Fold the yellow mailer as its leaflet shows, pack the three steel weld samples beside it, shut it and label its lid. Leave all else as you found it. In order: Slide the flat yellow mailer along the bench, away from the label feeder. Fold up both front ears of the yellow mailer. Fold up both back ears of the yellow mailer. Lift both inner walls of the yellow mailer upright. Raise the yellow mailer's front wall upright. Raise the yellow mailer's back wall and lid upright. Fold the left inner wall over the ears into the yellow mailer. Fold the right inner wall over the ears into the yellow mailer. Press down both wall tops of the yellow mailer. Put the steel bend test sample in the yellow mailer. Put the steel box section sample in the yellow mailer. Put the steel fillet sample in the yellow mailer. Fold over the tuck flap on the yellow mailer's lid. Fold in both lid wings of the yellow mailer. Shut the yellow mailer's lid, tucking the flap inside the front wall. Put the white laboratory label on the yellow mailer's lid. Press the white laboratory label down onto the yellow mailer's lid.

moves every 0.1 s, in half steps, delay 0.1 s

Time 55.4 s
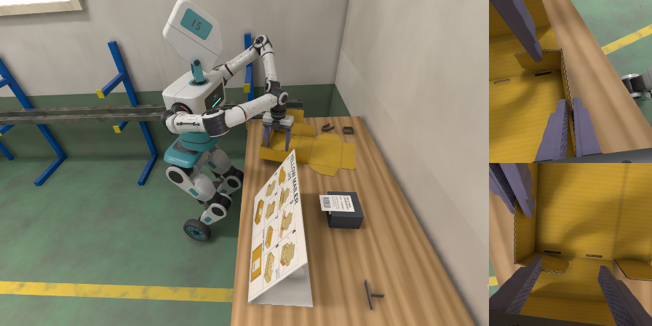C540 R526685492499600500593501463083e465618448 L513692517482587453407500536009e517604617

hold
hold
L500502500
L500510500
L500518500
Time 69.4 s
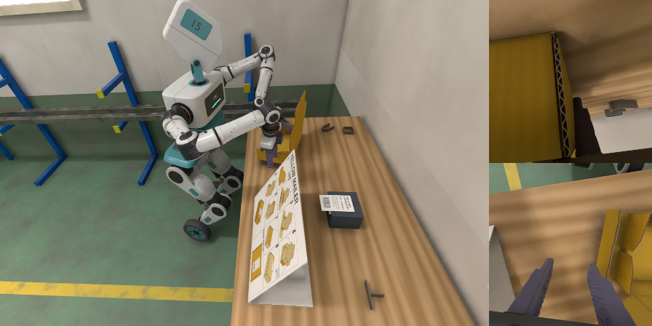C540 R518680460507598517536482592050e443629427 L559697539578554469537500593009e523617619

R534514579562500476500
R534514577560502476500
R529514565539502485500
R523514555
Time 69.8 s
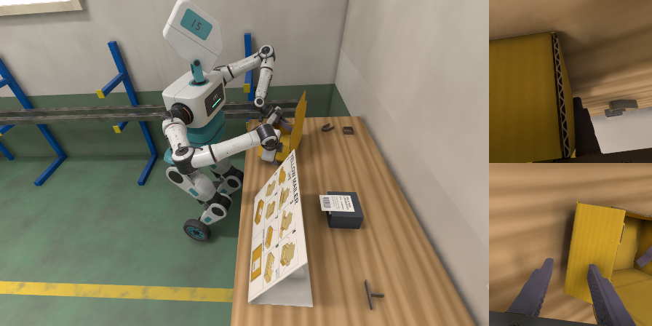C540 R524684475522581555529441575050e437641423 L559697539578554469537500593009e523617619

R520514550
R520512544
R520506544491500504500e537482518 Le505512497
R519502546480500507500
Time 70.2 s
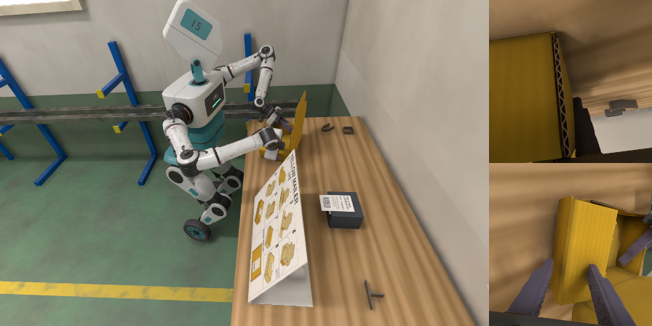C540 R528686486524576560528436571050e441644425 L559697539578554469537500593009e523617619

R515508533464506503500
R509522515449512498500
R507532504437516488500
R513536499432516477500
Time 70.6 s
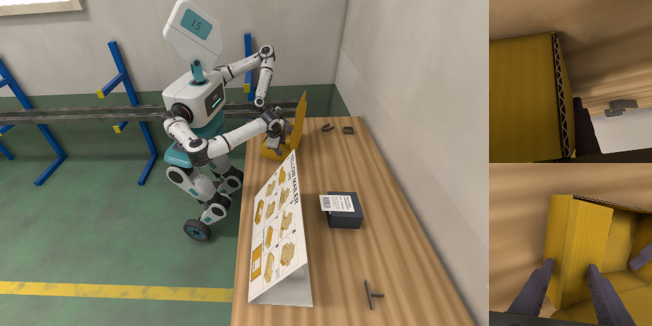C540 R531688493525589537533456584051e450635430 L559697539578554469537500593009e523617619

R518534494432514466497
R523530491436510459509
R528516488448506452500
R530504487462504447490
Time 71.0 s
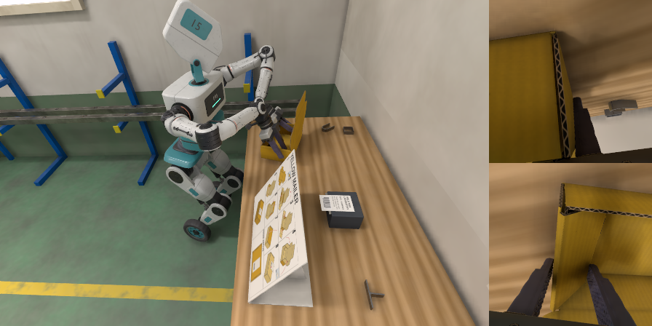C540 R534694492548587488536493593051e460626439 L559697539578554469537500593009e523617619

R529496485472502446500
R524494485479500451480 L506512501499500498521
R512496484489500470500
R502502490497500489490
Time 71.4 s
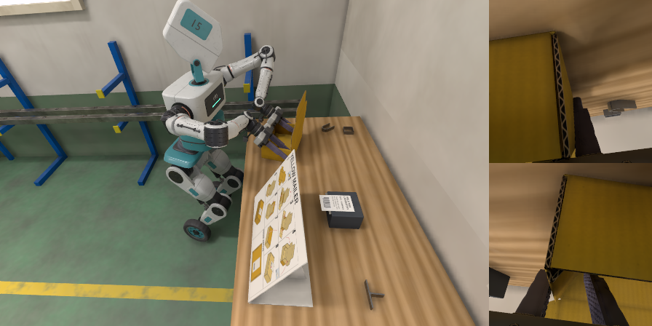C540 R539693489576557470537500593032e465629443 L559697540578554470536500593009e523617620

R500506485499502498486
R498506485500502500490
R498506485500502502490
R498506483
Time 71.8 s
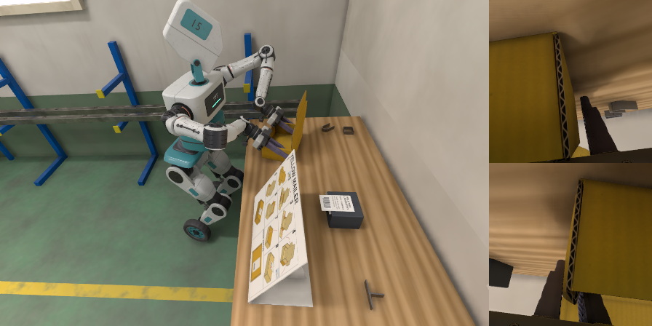C540 R539693487580552470535499594016e463630441 L559698540577555469537501593030e523617620

R499504487500504502495
R499506487
R500514490
R500524490
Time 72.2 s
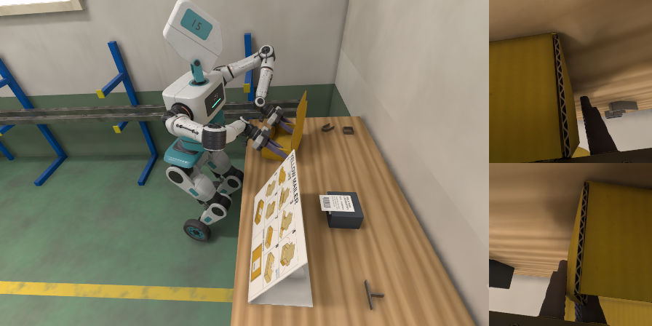C540 R538693486580553470536499593010e463630441 L559698539577555469537501593030e523617620

R500534490
R502544492499502504500
R502550492
R500546492
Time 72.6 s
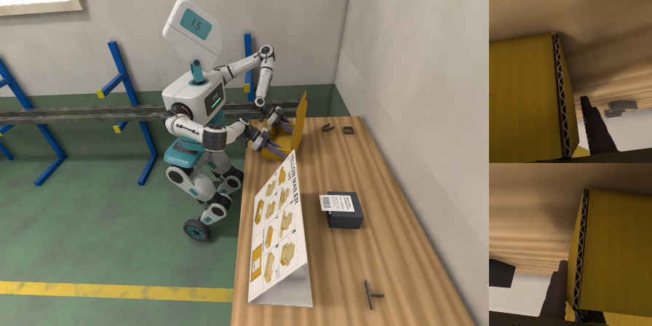C540 R538695486581550469536499593009e464631441 L559697539578555469537501593030e523617620

R500546492
R502546492
R502540492
R502536492498502500520 L504510501
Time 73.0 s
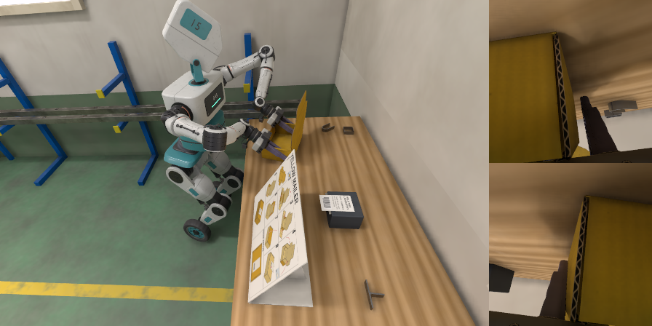C540 R538697486579553470536500593009e463632441 L559697539578555469537501593030e523617620

R504534493499502498500
hold
hold
R505526489
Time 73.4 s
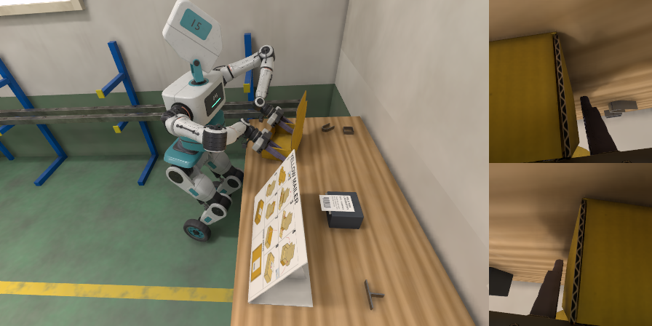C540 R538698487578556471536499593029e463632441 L559698539578555469537501593030e523617620

hold
R507518487 L504504501
R507492487 L504478501
R505462489495502495500 L503450503502498499500
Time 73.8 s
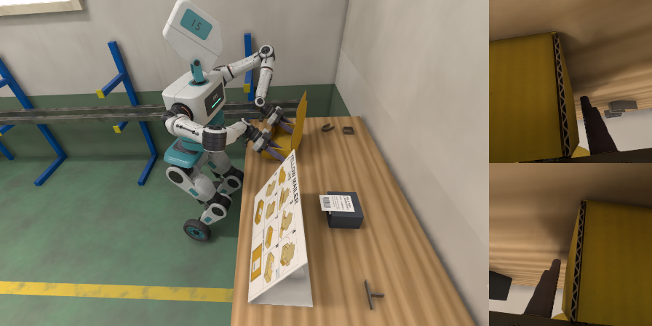C540 R538698487577557471536499593029e463631441 L559697540577555469537501593030e523617620

R495440497503502511500e481474487 L494438507510498517500e477456533
R478434505514502534500e472478481 L479444509517500539500e476464546
R471440509520500550500e477478486 L472454512520500552500e483484541
R467450510523500557500e488472499 L470462513522500559500e493496519
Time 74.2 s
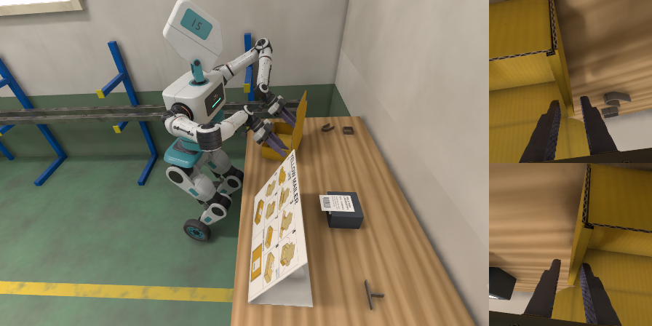C540 R535686486565571474537500593029e459627438 L556685541566571475536499593030e518610626

R465460508526500560500 L471470517523500564500
R464476505527500565500 L472482522525500566500
R464496503528498563500e521490522 L471500524525500564500
R468518502525498556500 L474522520523502557500
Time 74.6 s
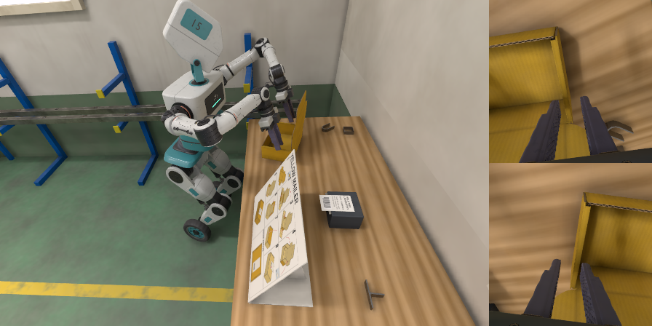C540 R527679487525596490537500593029e459622439 L550679545525596490536500593030e518609627

R475530500518500542500 L480534515516502543500
R487534501509500523500 L490534508509500523500
R496528501 L497528503
R498526500 L500526502
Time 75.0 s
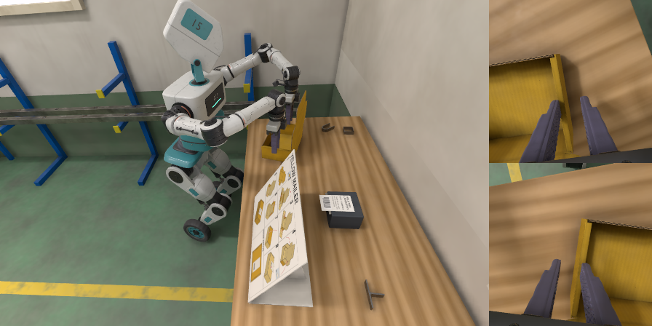C540 R523684488500600501536499593029e463625442 L547684548499600499537501593030e522614619

R499532498 L499532504
R499534498 L499534504
hold
hold
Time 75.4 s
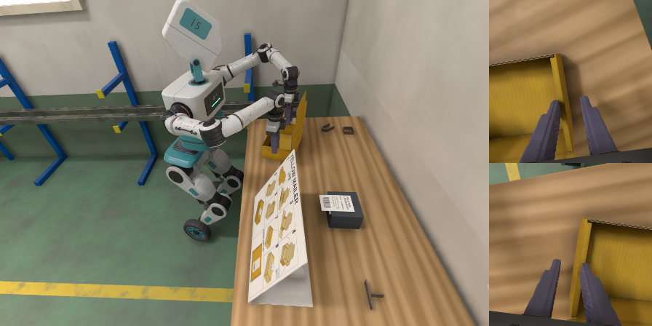C540 R523684488502600502536498593029e463625442 L547685548500600498537502593030e522614619

hold
hold
R502512499 L502510507506498501500
R510492500494498499500 L504490507
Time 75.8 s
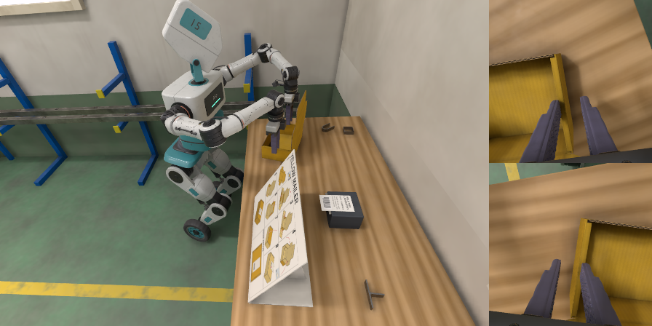C540 R523684488502600502536498593029e463625442 L547685548500600498537502593030e522615619

R525478500485498476500 L505486505504498499500
R533468500477500451500
R533478498474502438500
R535500499475500436500
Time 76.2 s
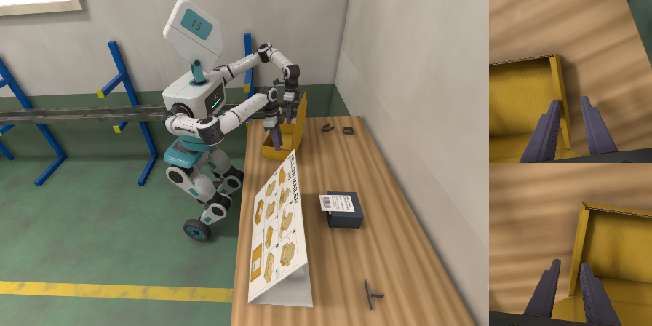C540 R529680488525596490536500593029e461622441 L547683549499600500535500594030e522614619

R538522497474500438500
R539536493476500438500
R537546491476500438500e515536500
R533548490477500443487e528532513
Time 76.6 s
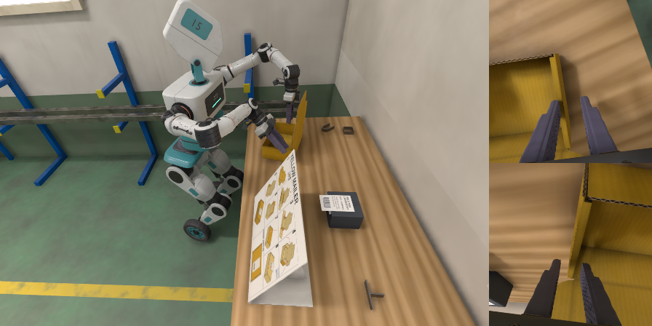C540 R537685487565572474536500593029e458624438 L548683549500600500535500594030e522614619

R521542497487498462500e526520519
R508532502496498484479
R500520498
hold
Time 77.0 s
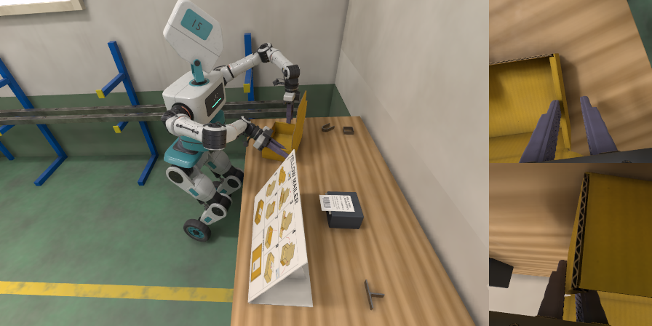C540 R540693486580552470535499594009e463629441 L548683549500600500535500594030e522614619

R499510496
L500502500
R499518498500500502497
R499526498500500502507
R499538498
R499548498
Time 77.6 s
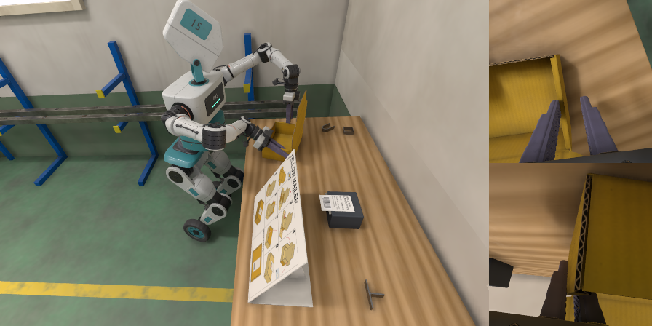C540 R540693486580552470535499594009e463629441 L547683549500600500535500594030e522614619

R499554496
R501550496
R501534494
R501534494
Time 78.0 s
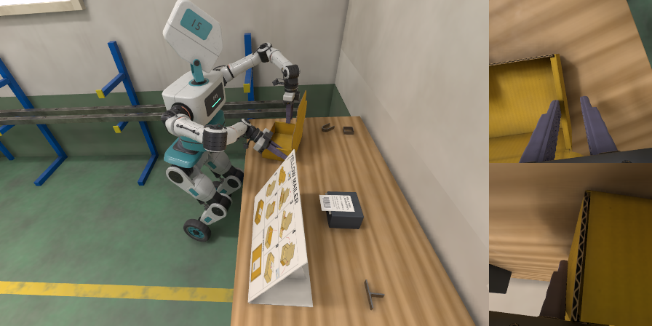C540 R540697486579554471535499594010e463631441 L547683549500600500535500594030e522614619

hold
R501530494497502495521
hold
hold
hold
